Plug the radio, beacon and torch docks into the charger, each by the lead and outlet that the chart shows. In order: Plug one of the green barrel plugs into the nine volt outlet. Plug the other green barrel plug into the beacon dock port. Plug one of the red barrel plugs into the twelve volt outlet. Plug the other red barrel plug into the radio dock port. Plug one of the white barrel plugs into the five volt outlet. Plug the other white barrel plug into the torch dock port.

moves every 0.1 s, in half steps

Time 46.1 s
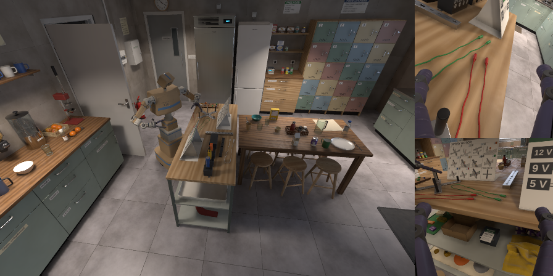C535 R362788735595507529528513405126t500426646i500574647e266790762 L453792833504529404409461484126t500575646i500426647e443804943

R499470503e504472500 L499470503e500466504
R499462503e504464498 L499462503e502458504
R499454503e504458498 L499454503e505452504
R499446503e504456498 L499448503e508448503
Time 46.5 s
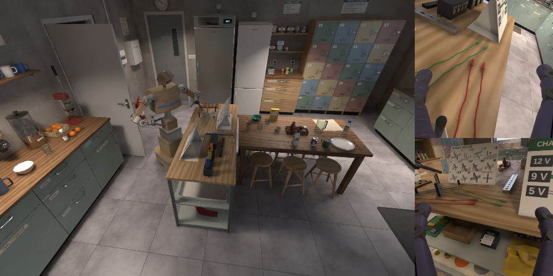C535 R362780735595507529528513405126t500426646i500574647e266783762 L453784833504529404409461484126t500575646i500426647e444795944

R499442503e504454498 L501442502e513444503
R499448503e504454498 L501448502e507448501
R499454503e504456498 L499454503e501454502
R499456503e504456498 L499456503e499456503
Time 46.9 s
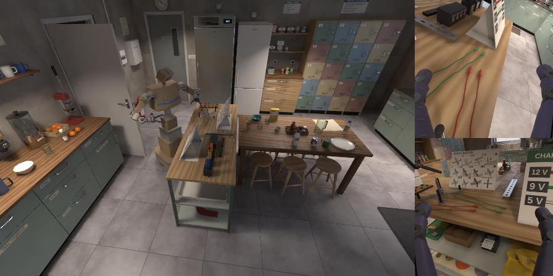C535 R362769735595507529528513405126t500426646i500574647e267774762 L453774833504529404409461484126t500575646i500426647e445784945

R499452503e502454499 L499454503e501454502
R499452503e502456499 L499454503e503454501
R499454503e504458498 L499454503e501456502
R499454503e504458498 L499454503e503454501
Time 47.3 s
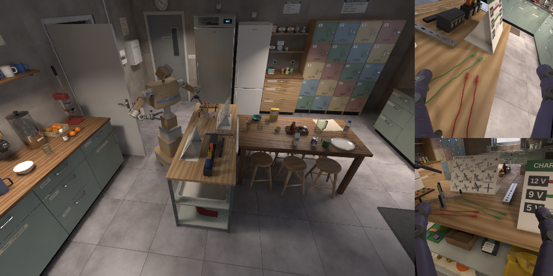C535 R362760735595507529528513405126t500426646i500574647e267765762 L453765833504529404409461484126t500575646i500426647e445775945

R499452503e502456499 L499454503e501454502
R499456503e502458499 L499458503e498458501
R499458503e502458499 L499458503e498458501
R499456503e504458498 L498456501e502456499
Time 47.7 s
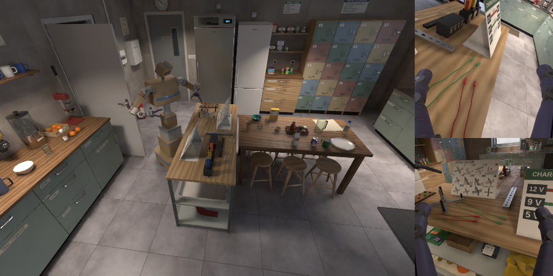C535 R362753735595507529528513405126t500426646i500574647e267756762 L453757833504529404409461484126t500575646i500426647e445765946

R499454503e504456498 L498454501e502454499
R499452503e502456499 L499454503e501454502
R499452503e502456499 L499454503e501454502
R497452504e504456498 L499452503e503452501
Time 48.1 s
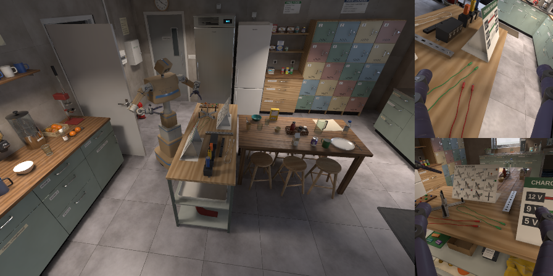C535 R362742735595507529528513405126t500426646i500574647e267747762 L453747833504529404409461484126t500575646i500426647e445756946

R499452503e504454498 L499452503e503452501
R499456503e502458499 L499456503e501456502
R499456503e502456499 L499456503e501456502
R497456504e502458499 L499456503e500456500
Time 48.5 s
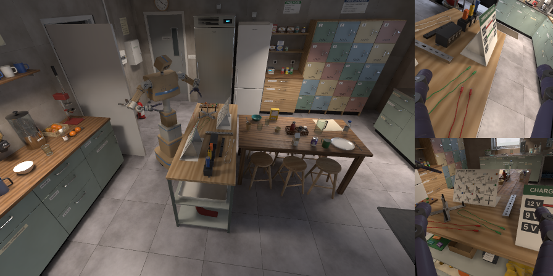C535 R362734735595507529528513405126t500426646i500574647e267738762 L453738833504529404409461484126t500575646i500426647e446746947

R499454503e504456498 L499454503e503454501
R499452503e504456498 L499452503e503452501
R500456504e504458498 L499454503e501454502
R499456503e503456501 L499456503e499456503
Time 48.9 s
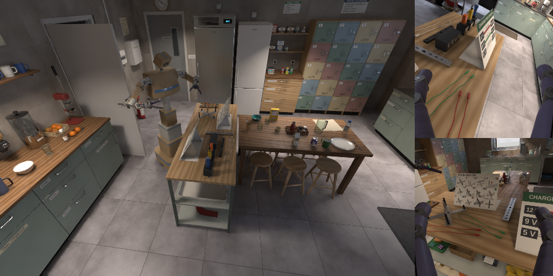C535 R362726735595507529528513405126t500426646i500574647e268729762 L453730833504529404409461484126t500575646i500426647e446736947

R499462503e503458501 L497464504e495460503
R499470503e503464501 L497470504e493466504
R497480504e504478500 L499480503e496478502
Re504492498 Le503490501
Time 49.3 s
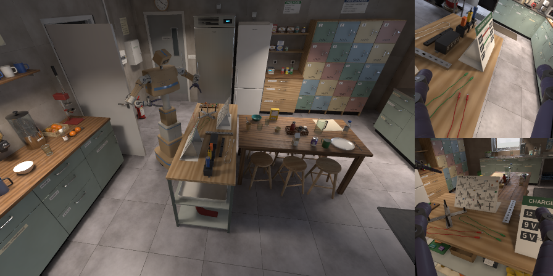C535 R362720735595507529528513405126t500426646i500574647e268723762 L453725833504529404409461484126t500575646i500426647e445729948

R499494503
hold
hold
hold
B501499499
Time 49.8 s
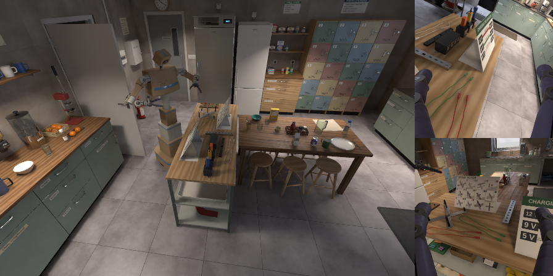C535 R362720735595507529528513405126t500426646i500574647e268723762 L453725833504529404409461484126t500575646i500426647e445729948

B506495494
B513488486
B521481478
B528475471
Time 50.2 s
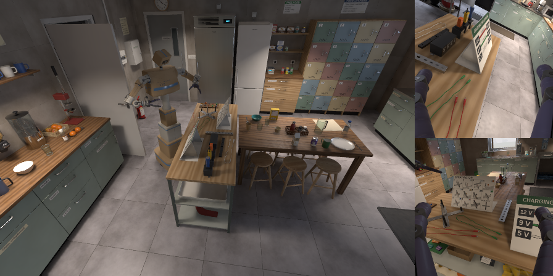C535 R358719730596507526525513404126t500426646i500574647e264723758 L452724824500529404409461488126t500575646i500426647e448729938

B533470466
B538465461
B542461456
B544459453
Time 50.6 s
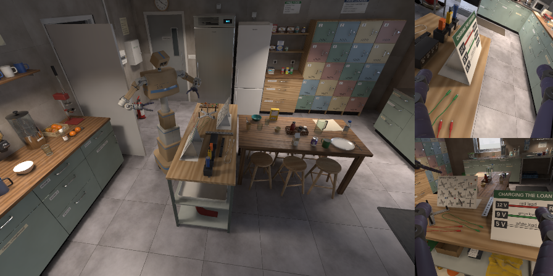C535 R345720710598507517516513402126t500426646i500574647e253723747 L447725795492529405408461496126t500575646i500426647e455729906

B546458451
B545458452
B544458453
B542461456
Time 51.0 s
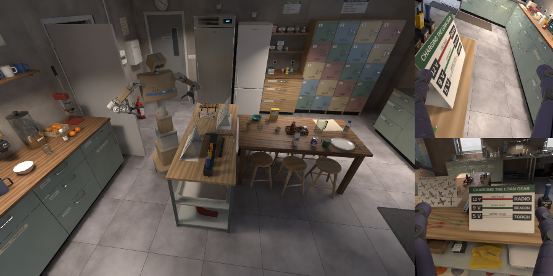C535 R319720683600507501500513401126t500426646i500574647e236723736 L433725752477529407409461510126t500575646i500426647e458729865

B539465459
B534469464
B528475471
B521481479
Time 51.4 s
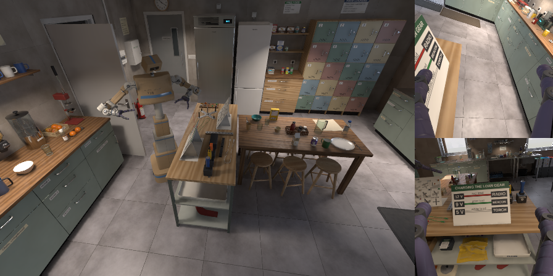C535 R299720667599507491490513401126t500426646i500574647e223723729 L420725723468530410410461520126t500575646i500426647e457729834

B514487485
B506494493
B504499496
B507500495
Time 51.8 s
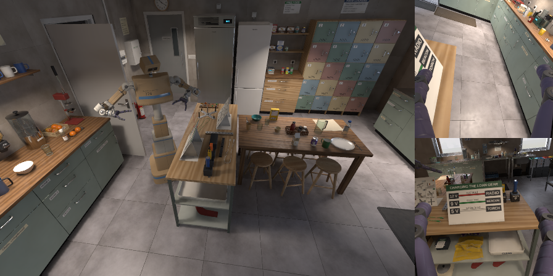C535 R294720664599507488487513402126t500426646i500574647e219723727 L416724717465529411411461522126t500575646i500426647e456729826

B514500489
B520500484
B526499479
B531499474
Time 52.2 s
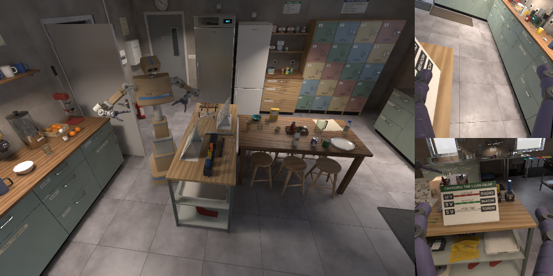C535 R291720658598507484483513402126t500426646i500574647e219722724 L416724706461529413412461526126t500575646i500426647e460729812

B536498470
B540498467
B545498464
B546498463
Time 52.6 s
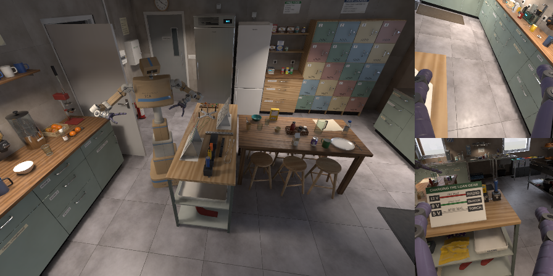C535 R283720647596507475474513404126t500426646i500574647e217723719 L411724683453529417415461534126t500575646i500426647e465729784

B548497461
B549497460
B549497459
B548497461
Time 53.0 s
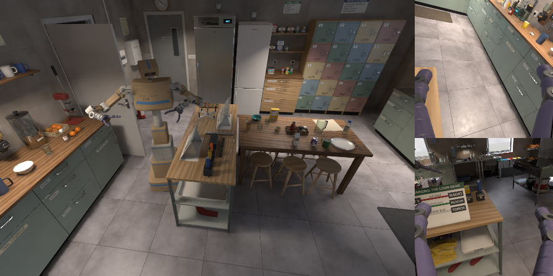C535 R272720634593507464463513408126t500426646i500574647e214723714 L403725654444529423419461544126t500575646i500426647e468729750

B547498462
B546498462
B542498465
B538498469
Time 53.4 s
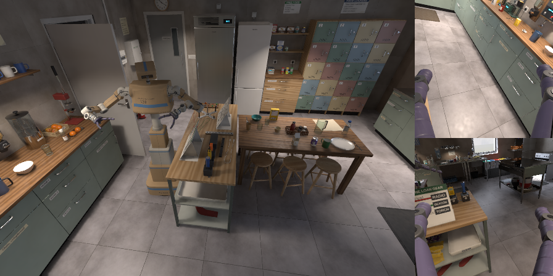C535 R260720623589507454453513412126t500426646i500574647e211723709 L393725629436529429424461552126t500575646i500426647e468729718

B533498473
B528499477
B523499481
B517499486
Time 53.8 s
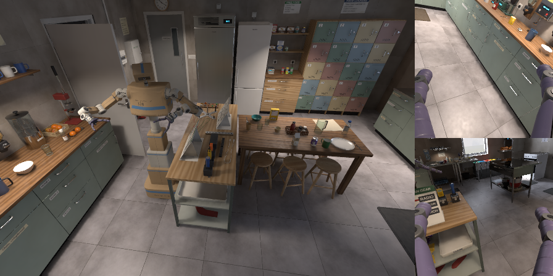C535 R251720617585507448448513416126t500426646i500574647e209723706 L384724614431529434428461557126t500575646i500426647e466729697

B511500491
hold
hold
hold
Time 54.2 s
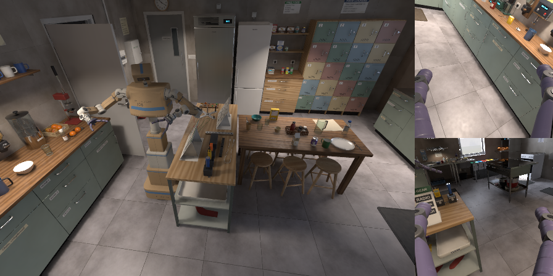C535 R250720616584507447446513417126t500426646i500574647e209723705 L383724611430529435429461558126t500575646i500426647e465729692

hold
hold
hold
L501498502
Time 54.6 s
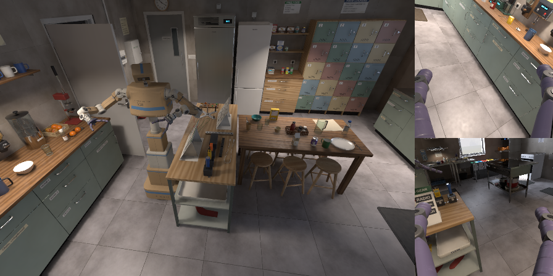C535 R250720616584507447446513417126t500426646i500574647e209723705 L383724611430529435429461558126t500575646i500426647e465729692

hold
hold
hold
hold
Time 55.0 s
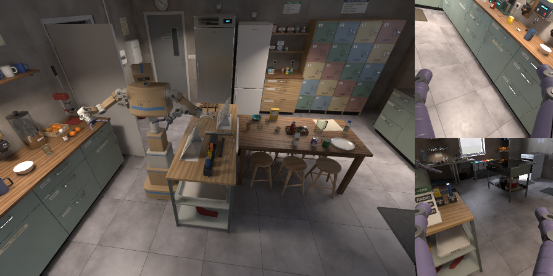C535 R250720616584507447446513417126t500426646i500574647e209723705 L383724611430529435429461558126t500575646i500426647e465729692

hold
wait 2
L512498503506498501500t500495500i500506500
L524500504516494502500t500488500i500512500
L544502504530490503500t500488500i500512500
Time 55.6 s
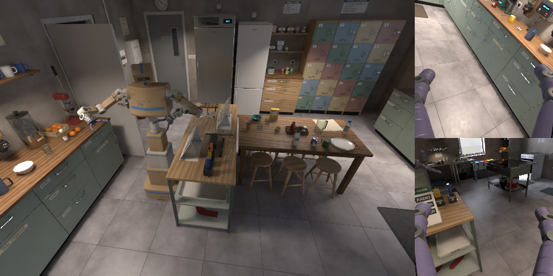C535 R250720616584507447446513417126t500426646i500574647e209723705 L384725611431531435429459557125t500572646i500430647e467726692

L561502502542484506500t500490500i500511500
L582506501554476507500t500493500i500511500
L596508502564470507500t500495500i500511500
L606508503570462506500t500495500i500511500
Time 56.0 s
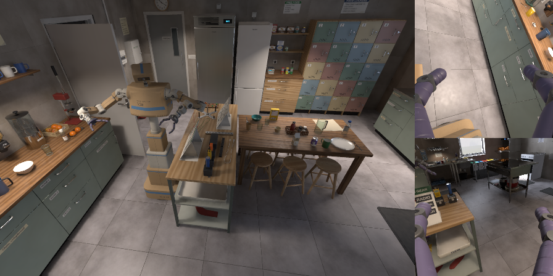C535 R250720616584507447446513417126t500426646i500574647e209723705 L400727611439551440425439525095t500557646i500446647e476710692

L613508500572456507500t500494500i500511498
L613510500569452504500t500493500i500511494
L609510499566448499500t500492500i500512489
L610512504561446496500t500492499i500513486
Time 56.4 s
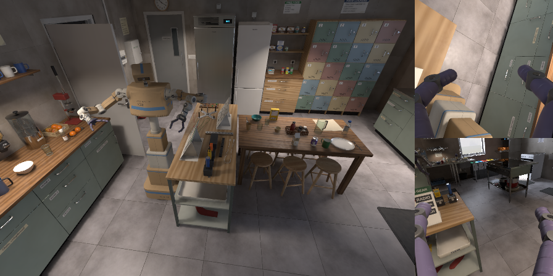C535 R250720616584507447446513417126t500426646i500574647e209723705 L423730611454576454429437469072t500550646i500461641e480685691

L612514506555446493500t500492495i500511489
L602526514547454491500t500492492i500510494
L594536520538462486500t500492490i500509498
L587546531528472484500t500488488i500513499
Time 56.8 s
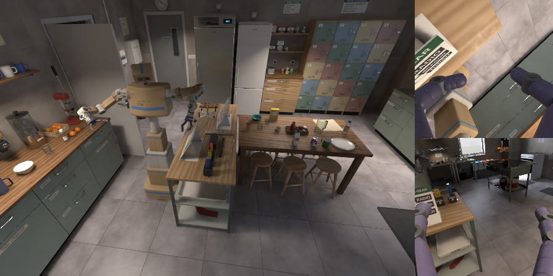C535 R250720616584507447446513417126t500426646i500574647e209723705 L445736614471591471443460428048t500539639i500474631e477664688

L581556540521482482500t500490491
L577564549515492481500t500492495i500505500
L574568553510496482500t500495498i500503500
L573570554510498482500t500495500
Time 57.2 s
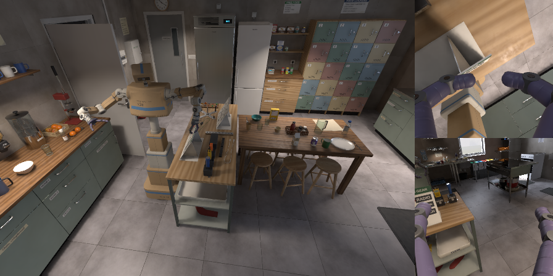C535 R250720616584507447446513417126t500426646i500574647e209723705 L461749622485597481446475419028t500528630i500483630e478668689

L571570556510498482500t500495500
L571570556510498482500t500493500
L571572556510498482500t500494500
L569570557510498482500t500495500
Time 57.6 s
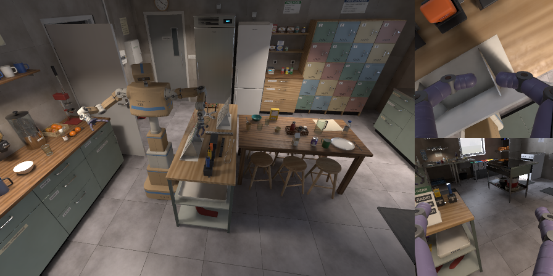C535 R250720616584507447446513417126t500426646i500574647e209723705 L477764633496599488445488417019t500520630i500484630e479673691

L568568561509498481500t500496500
L560560566508498485500t500498499i500505498
L554556575507496489500t500498500i500500501
L546550585506494493500t500497499i500505498
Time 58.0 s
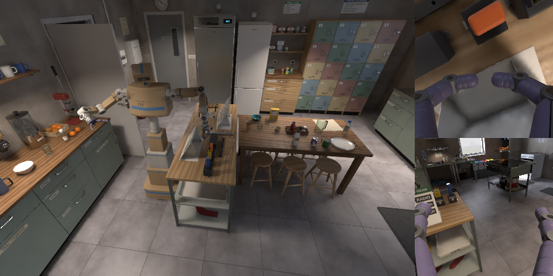C535 R250720616584507447446513417126t500426646i500574647e209723705 L490778647506600494446499416014t500517630i500487630e480673692

L537544593505492497500t500499500i500498501
R499498504 L529538602504492501500
L526536607503492503500
L524534608503490503500
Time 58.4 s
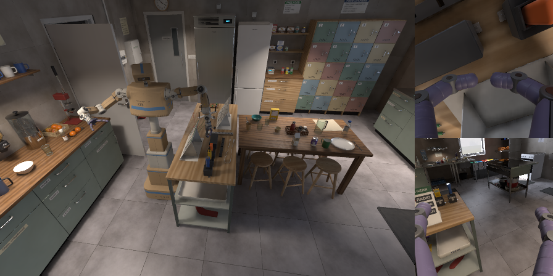C535 R250720616584507447446513417126t500426646i500574647e209723705 L497787667506600498451501413014t500516630i500485630e479669695

L525536609503490503500
L525536609503490503500
L525536611503490503500
L518532607501486502500
